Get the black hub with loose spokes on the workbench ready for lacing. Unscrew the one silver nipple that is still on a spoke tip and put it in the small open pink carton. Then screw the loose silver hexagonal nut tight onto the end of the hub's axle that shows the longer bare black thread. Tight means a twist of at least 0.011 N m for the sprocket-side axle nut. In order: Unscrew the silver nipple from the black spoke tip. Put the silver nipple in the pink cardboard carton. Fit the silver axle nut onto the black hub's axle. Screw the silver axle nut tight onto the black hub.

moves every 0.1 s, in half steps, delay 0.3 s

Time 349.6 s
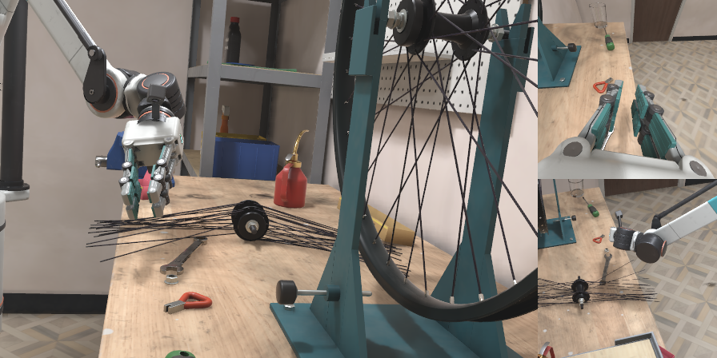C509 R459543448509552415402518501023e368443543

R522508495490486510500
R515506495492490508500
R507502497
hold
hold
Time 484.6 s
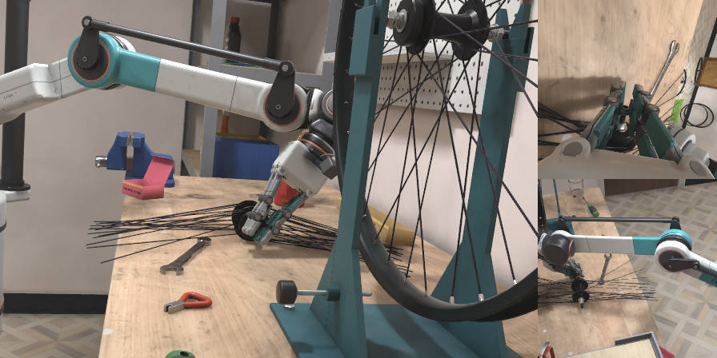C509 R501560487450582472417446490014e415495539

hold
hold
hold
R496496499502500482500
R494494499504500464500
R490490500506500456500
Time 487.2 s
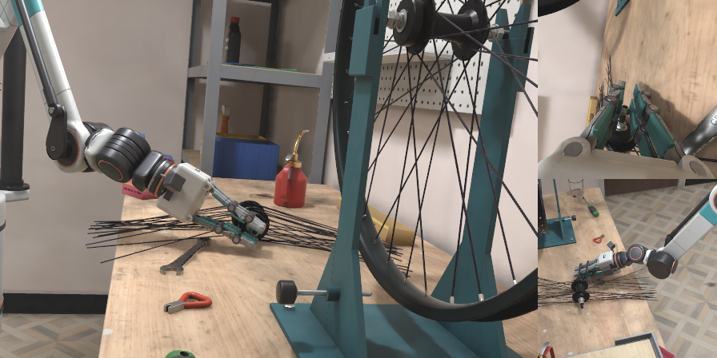C509 R497561487590542490457590495016e377452532

R504492501489500584500
R506492501489500596500
R506492501488502598500
R506494501487502585500
R506496501489502575500
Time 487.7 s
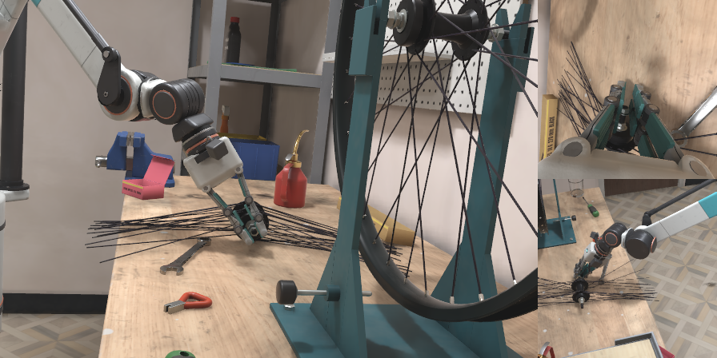C509 R498560487558580487419557489014e373447540

R503496503491502568500
R503498503493500560500
R502500502494500554500
R502500500496502546500
R500500500496502536510
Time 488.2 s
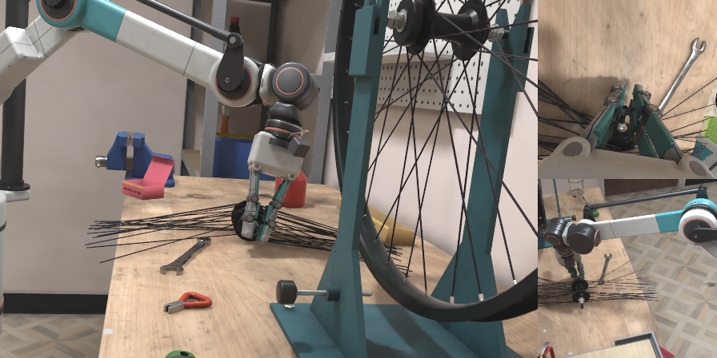C509 R500560487483596477403480488014e399468540

R498500502497500522509
hold
hold
hold
R498498498503500488500
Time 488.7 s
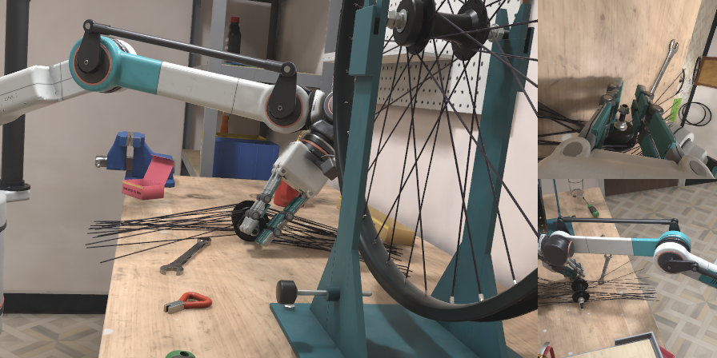C509 R501560488449581473417444490023e416496539

R497498497505500470500
R492494498505500460500
R492492500506500456500
R494494501507500450500
R494496499507500440500
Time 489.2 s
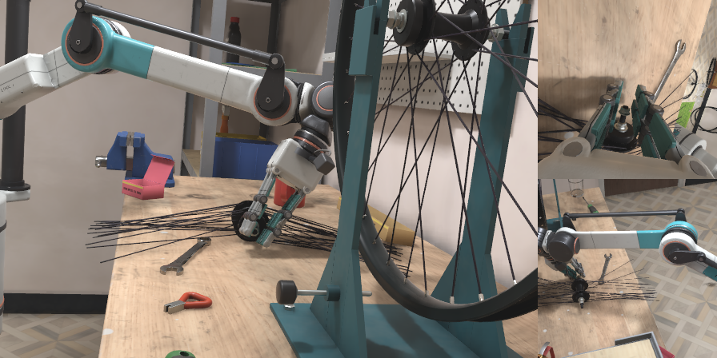C509 R500560487460588474411456489023e412488539

R492496498507500434500
R490496500509500424500
R490498500513498407500
R488498497513498398500
R490498498513500405500
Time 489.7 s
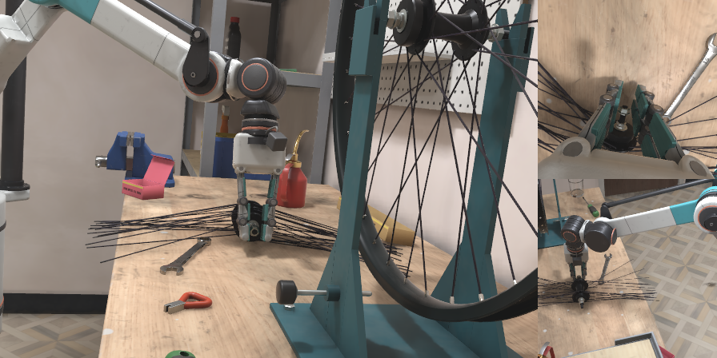C509 R499560487512597480401510488023e390458540

R494502499511500414500
R495502497509500432500
R495500497506500454477
R497500497503500476500
R498498500500500492500
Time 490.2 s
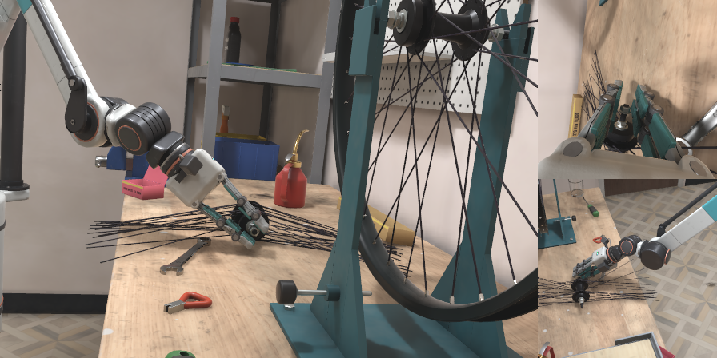C509 R497561487583555489444583493023e373448537

hold
hold
R498496500499500514500
R500494500496500534500
R502494502493500558500
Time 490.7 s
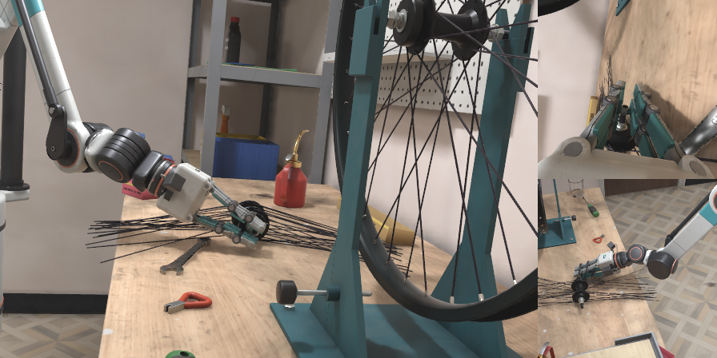C509 R497561487590541490458591495016e377452532

R503492503491500578500
R503492503489500594500
R506492501488502600500
R506492501488502591500
R506494501488502579500
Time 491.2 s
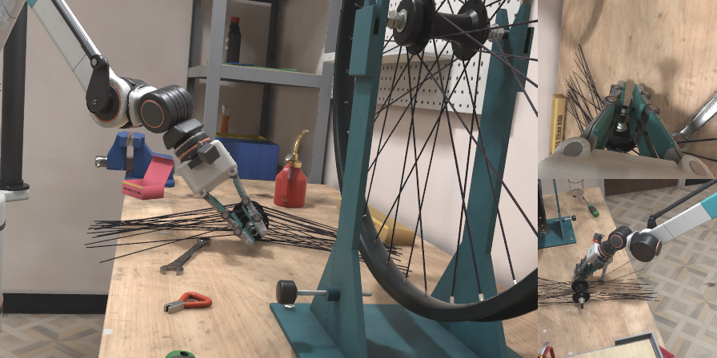C509 R498561487558580487419557489014e373447539

R504496501490502572500
R503498503492502564500
R502498502494500556500
R502498502495500550500
R502500500495502542500
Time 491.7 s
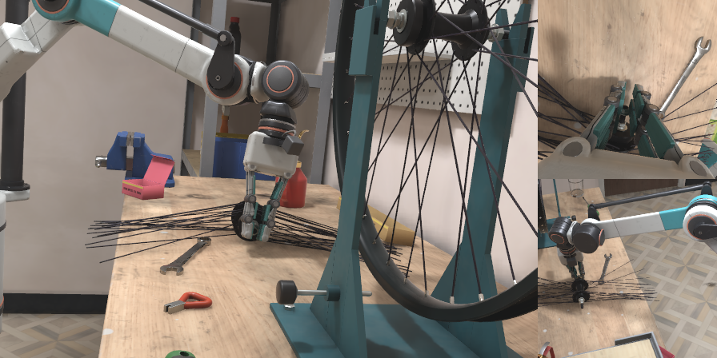C509 R500560487483596477403480488014e396465540

R500500500497502530510
R498500502499500514509
hold
hold
hold
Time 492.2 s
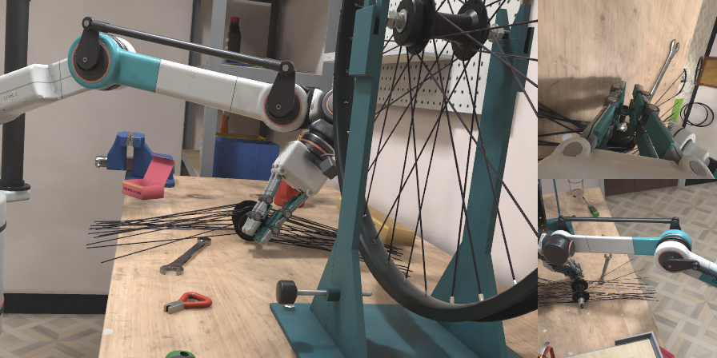C509 R501560488449581473417445490014e416495539

hold
hold
R496496499500500498500
R496496499502500482500
R495494497504500464500
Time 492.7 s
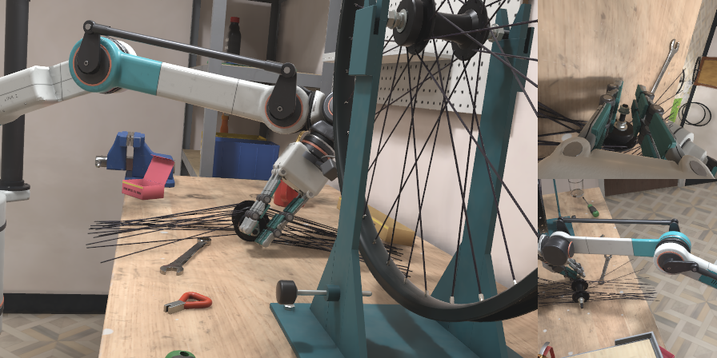C509 R501560488448581473418444490023e416497539

R492492498506502456500
R494494501506500454500
R494496499506500444500
R492496498508500436500
R490494500510500430500
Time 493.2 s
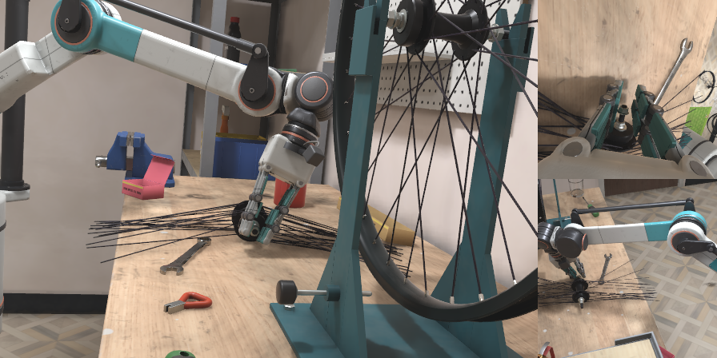C509 R500560488471593475406468489023e407479539

R492496498511500416500
R490500498512498400500
R488500499513498398500
R490498498511500406500
R493500496509502422500
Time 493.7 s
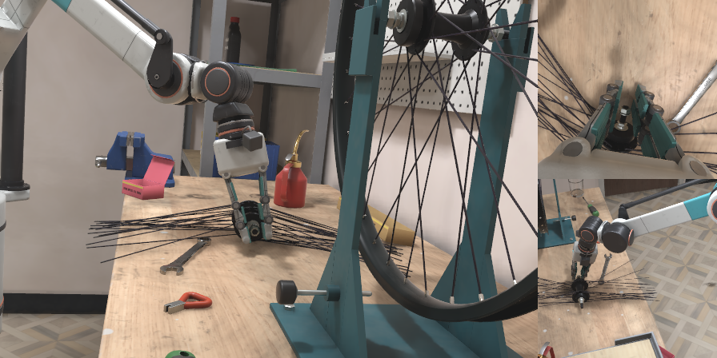C509 R499560487528594482404527489023e381451541

R495502497506500444500
R496500499504500466477
R496498499503500486500
hold
hold
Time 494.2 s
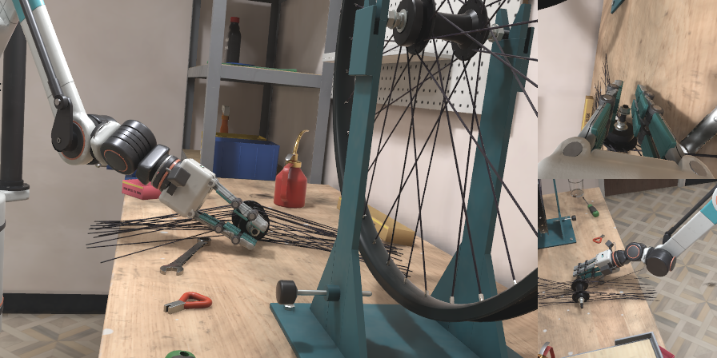C509 R497561487588547489452588494023e375450534

hold
hold
R500496502498500508500
R500494502496500526500
R502494502495498548500
R502492502492500570500
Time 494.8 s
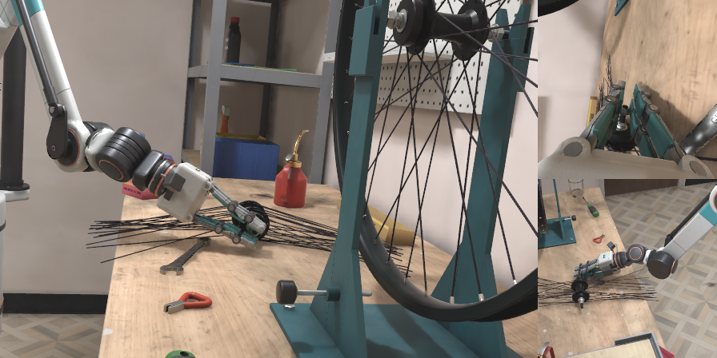C509 R497561487590542490457590495016e377451532

R504492501489500586500
R506494501488502598500
R506494501488502598500
R506494501489502586500
R504496501490502574500
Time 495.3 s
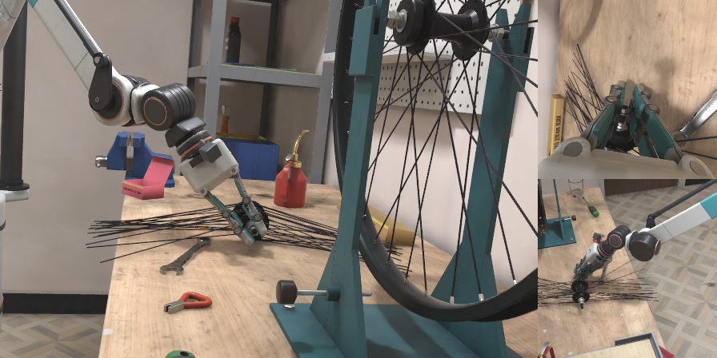C509 R498560487557581487418556489014e374447540

R502496500489502565500
R502498500491502559500
R502498500494502556500
R500498500494500546500
R500498500494500534510
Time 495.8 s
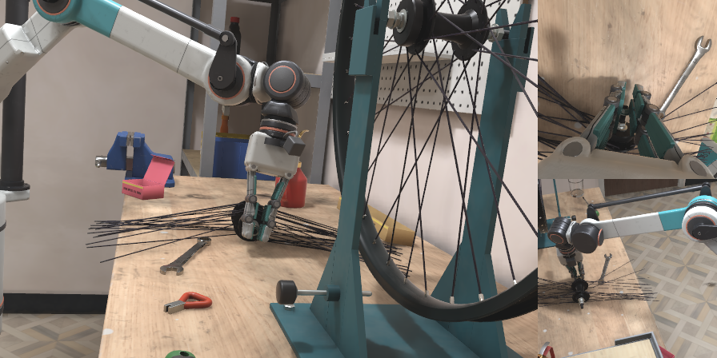C509 R500560488482596477403479488014e400469540

R498498502498502520509
hold
R496496499
hold
R497498497501500486500
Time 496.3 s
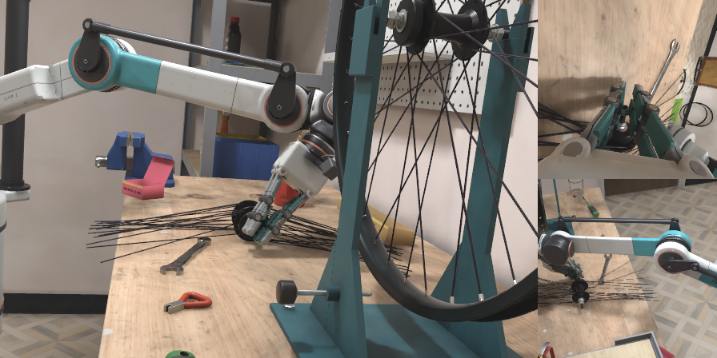C509 R501560488449582473417445490014e416497539

R494496499503500468500
R492492500505500460500
R494492501506500456500
R496496499508500448500
R492496498508500438500
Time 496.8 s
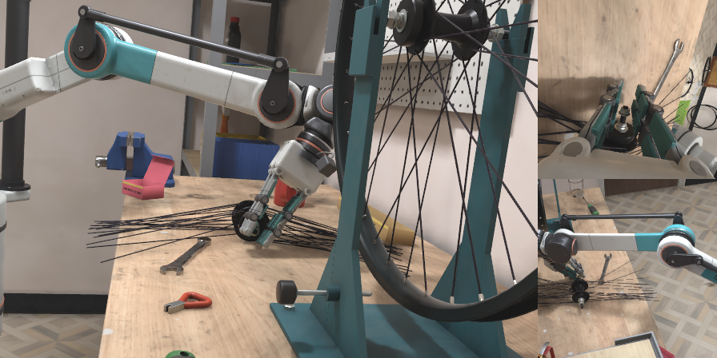C509 R501561488454585473414450490023e412487539

R490494498509500434500
R490496500509498424500
R492500498511498404500
R488498497513500396500
R488498497511500404500
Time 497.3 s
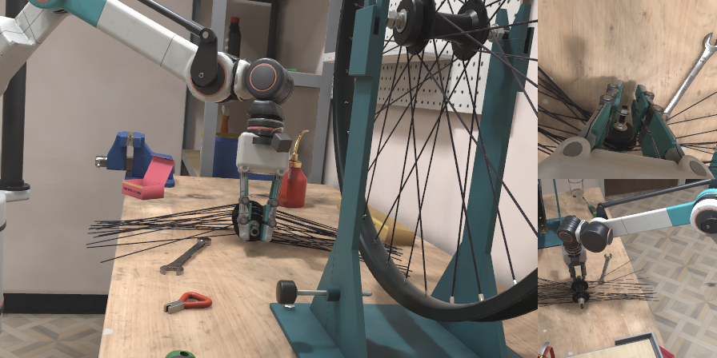C509 R499560488500598479401498489023e389458540

R492500498511500414500
R495500497509500434500
R495500497506500456477
R496500499503500478500
hold
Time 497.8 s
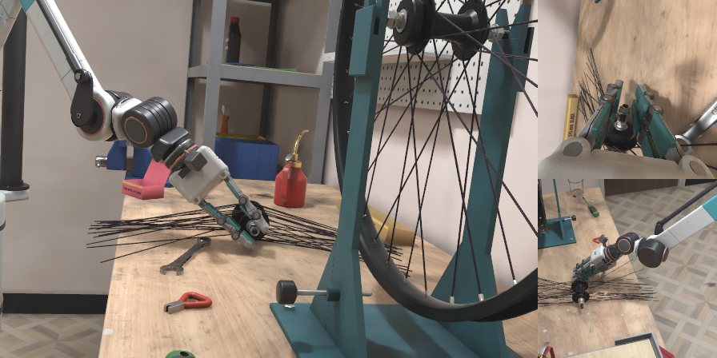C509 R498561488575565488434575492023e373448537

hold
R498496500499500504500
R500496500498500520500
R500494500496500538500
R502494502492500562500
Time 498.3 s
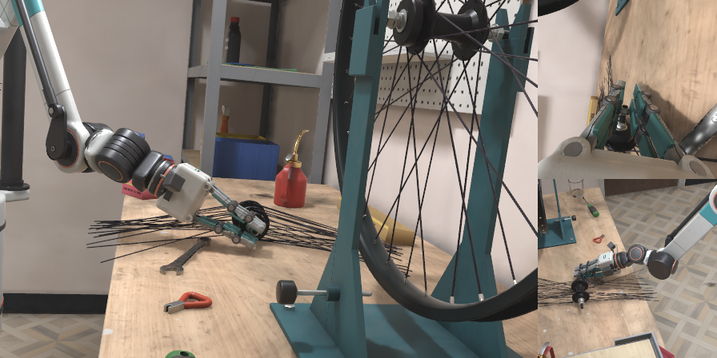C509 R497561487591541490458591495016e377452532

R503494503490500582500
R506492501489500594500
R506492501488502600500
R506494501488502590500
R506496501489502575500
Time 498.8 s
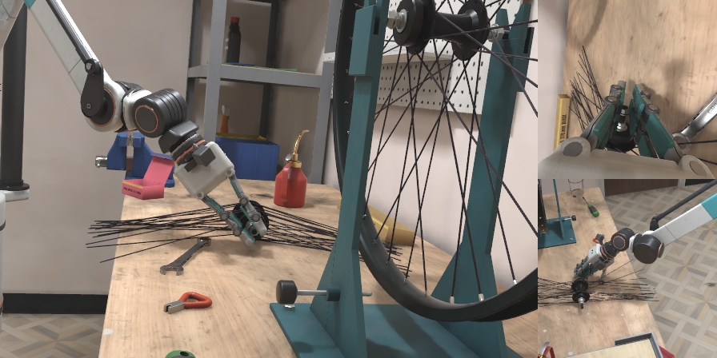C509 R498561487569572488427568491014e373446540

R504496501490502570500
R503498503492500562500
R502500500494500556500
R502500500495502550500
R502500500496502538500
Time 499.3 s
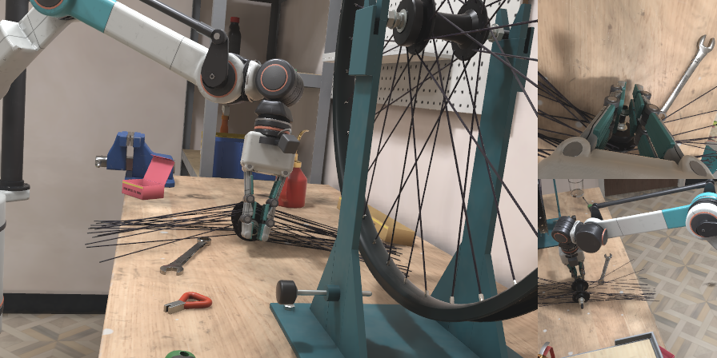C509 R499560488486596477402483488014e398466540

R500500502497500524510
R498500502499500512509
hold
R496498499
hold
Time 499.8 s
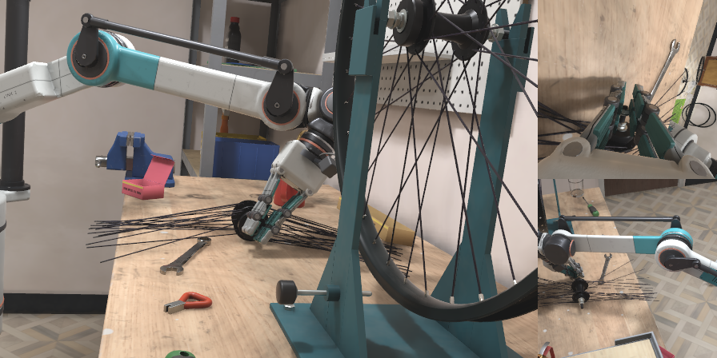C509 R501560488451583473416447490014e416495539

hold
hold
hold
R496496499502500482500
R494496501504500462500
R489494502506500456500
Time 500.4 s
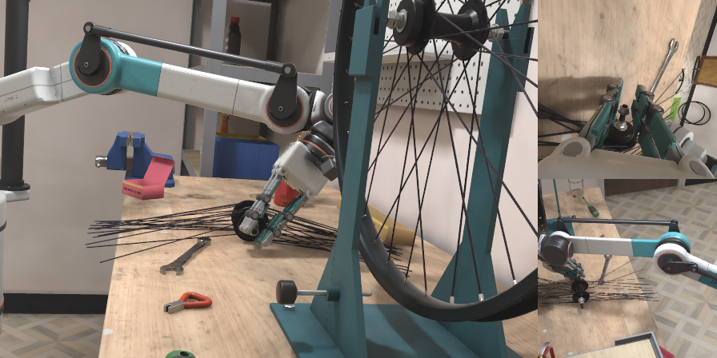C509 R501560488448581473418444490023e416498539

R494494501506498454500
R496496499506498444500
R492494498509500434500
R490492500510500428500
R490498498511500414500
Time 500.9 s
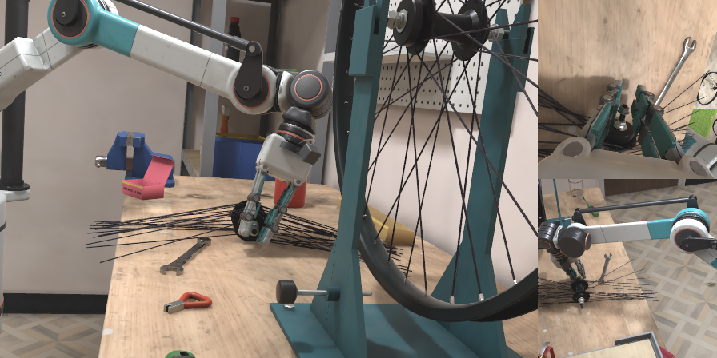C509 R500560488475594476405472488023e403473540

R490500498512500400500
R488498499512500400500
R490500500512500409500
R493502496509500422500
R495500495506500444500
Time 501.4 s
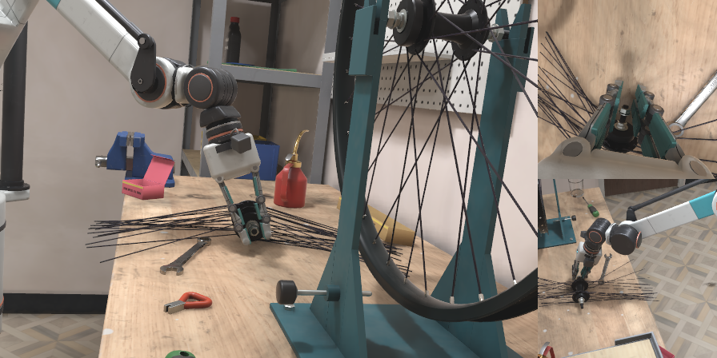C509 R498561488547587485412546489023e375448541

R496500499504500464477
hold
R498498500501500496500
R498496502
hold
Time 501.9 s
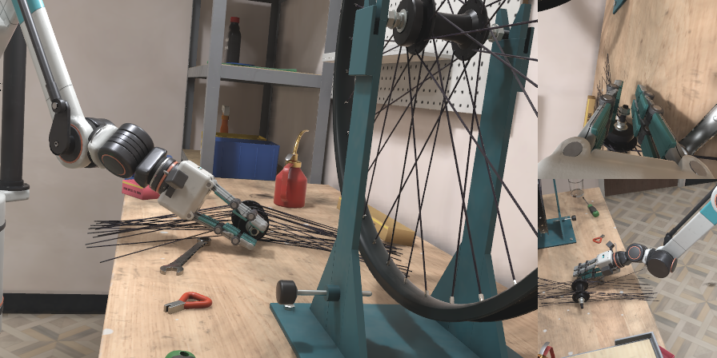C509 R497561488590542490457590495023e376451533

hold
R498496502500500508500
R498494500499498524500
R500494502496498544500
R502492502491500568500
R504492501489502586500
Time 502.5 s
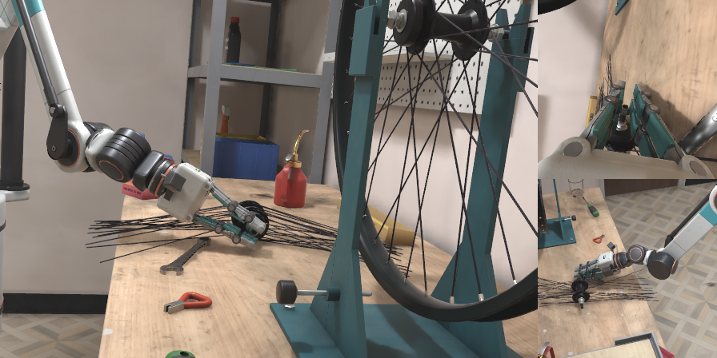C509 R497561487590542489458590495016e376451533

R506492501486502597500
R506492501486502599500
R506494499488502588500
R506494499491502576500
R504496501491500568500
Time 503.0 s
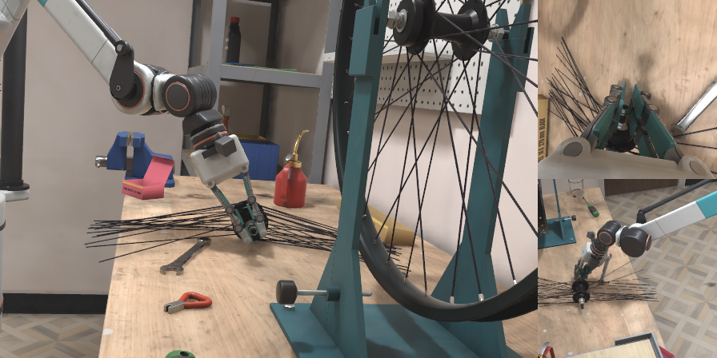C509 R498560488542590485409540488014e377449541

R504498501493500560500
R502498500494502554500
R500500500494502546500
R500500500494500534510
R500500502498500520509
